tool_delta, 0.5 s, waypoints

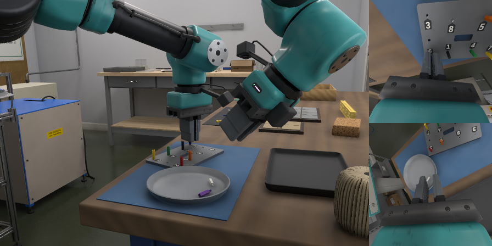R 81 128 521, -61 73 31, 65 23 73, 14. L 9 193 728, -1 100 0, -79 -1 -61, 5. Camera 224, 0 22 98, 100 2 0

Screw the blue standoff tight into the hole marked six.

R500500500500500500499 L500499500500499621501
